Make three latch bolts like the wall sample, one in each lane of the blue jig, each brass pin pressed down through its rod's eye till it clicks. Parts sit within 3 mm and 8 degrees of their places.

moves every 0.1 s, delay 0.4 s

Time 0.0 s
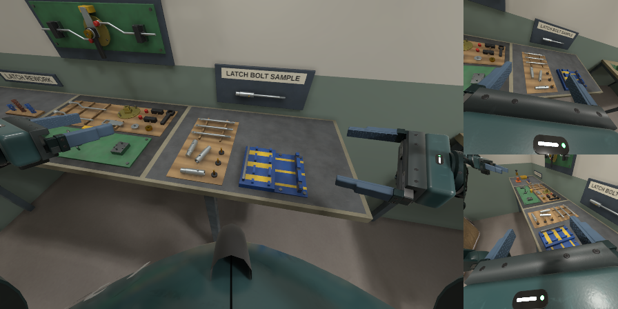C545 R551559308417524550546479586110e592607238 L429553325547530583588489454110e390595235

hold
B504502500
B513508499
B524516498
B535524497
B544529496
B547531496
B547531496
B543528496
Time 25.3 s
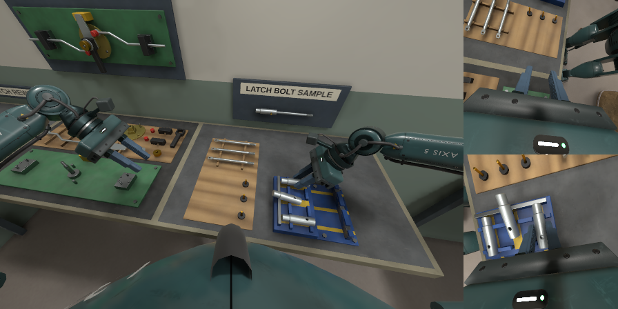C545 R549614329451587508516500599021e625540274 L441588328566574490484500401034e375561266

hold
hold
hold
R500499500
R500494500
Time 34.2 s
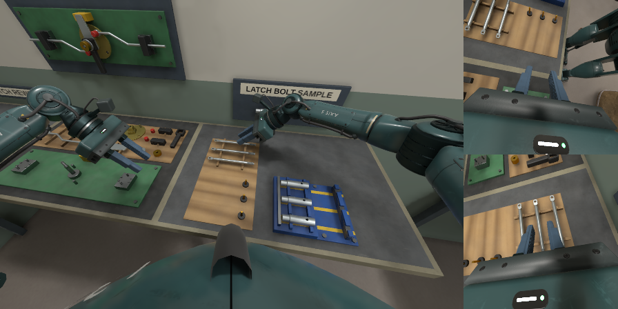C545 R505606373427568511516501599026e586554306 L441588328566574490484500401034e375561266

R499502501500500500500
hold
hold
R498503501
R496507501
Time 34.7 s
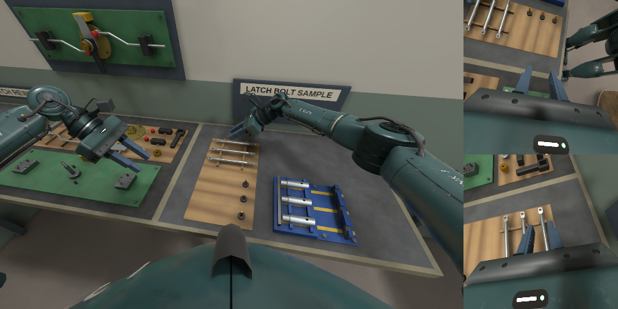C545 R498609382427567512516500599026e571557310 L441588328566574490484500401034e375561266

R493513502
R492516502
R493515501
R497513501
R500508501
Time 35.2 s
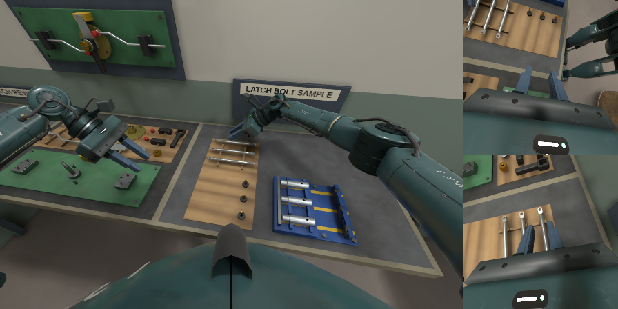C545 R497611383426567512516500599026e569558310 L441588328566574490484500401034e375561266

R500505500
hold
hold
R500500500500499500474
hold
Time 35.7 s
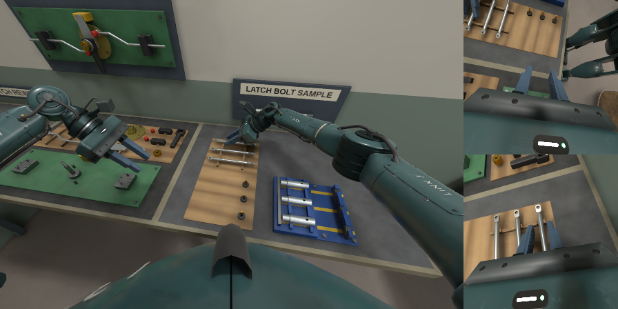C545 R495618383426567512516500599026e563562310 L441588328566574490484500401034e375561266

hold
hold
hold
hold
R500498500
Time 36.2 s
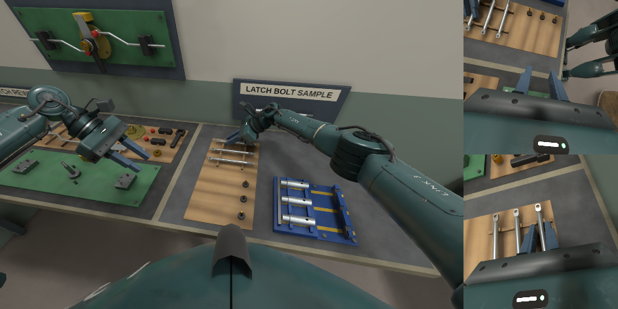C545 R495618383426567512515500599013e562562310 L441588328566574490484500401034e375561266

R500493500
R501485500
R505473497
R511465493
R524472484
R535485474500500500500e558486486
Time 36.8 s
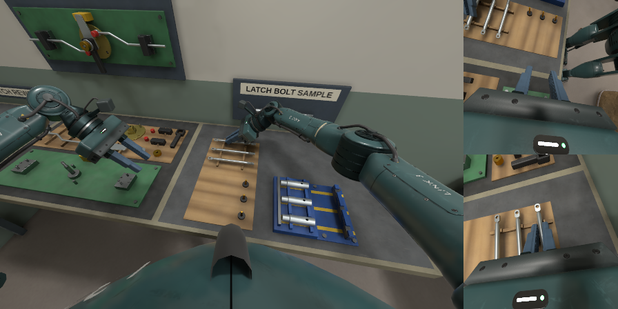C545 R495616383426567511515500599009e563561310 L441588328566574490484500401034e375561266

R540495470
R541499469
R541500469
R541500469
R541500470
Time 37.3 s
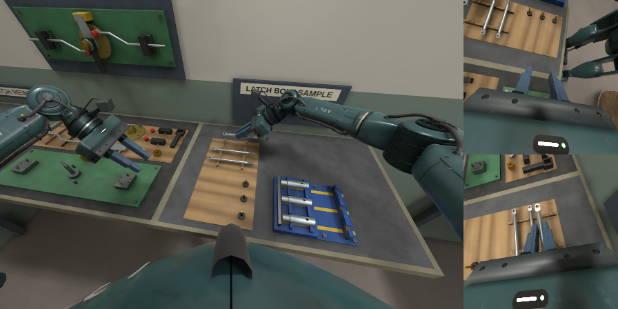C545 R507604375427567512516500599009e583553307 L441588328566574490484500401034e375561266

R541501470
R541501470
R541500469
R541500469
R541501470
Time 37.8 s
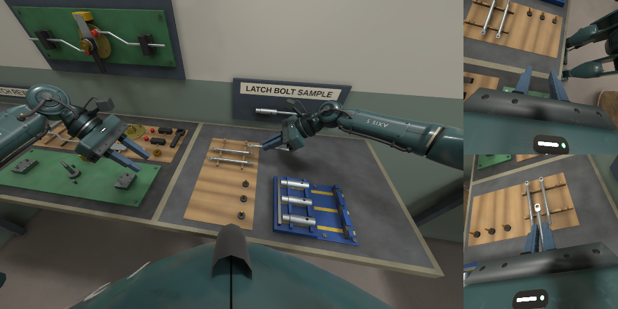C545 R529604358427567512516500599009e608551293 L441588328566574490484500401034e375561266

R541500470e521490464
R541500470
R540500470
R538503471
R531509477
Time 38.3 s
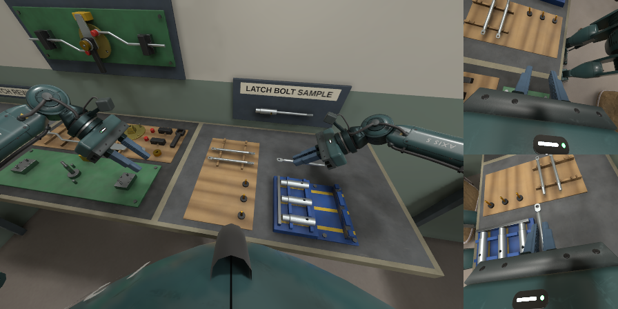C545 R551604342426567512516500599009e624549273 L441588328566574490484500401034e375561266

R523515483500500499500
R514515490
R507511495
hold
hold
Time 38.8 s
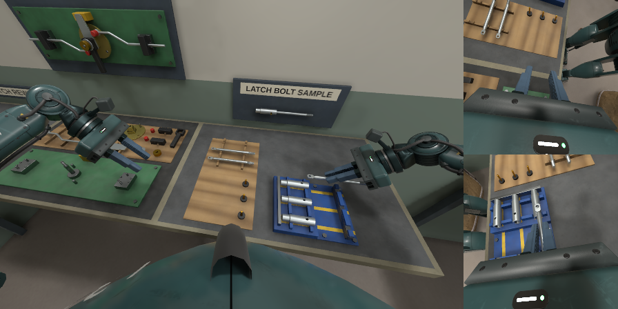C545 R571607327426567512516500599009e633544253 L441588328566574490484500401034e375561266

R500500500
hold
R500501500
R500505501
R500510501
R496511502
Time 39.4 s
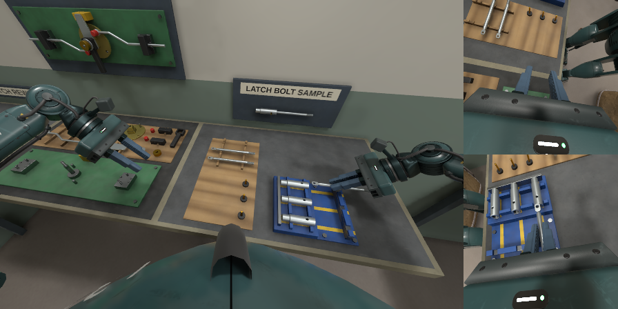C545 R573610325427567512516500599009e633545252 L441588328566574490484500401034e375561266

R491509502
R487504502
R485501502
R486500503
R489500502
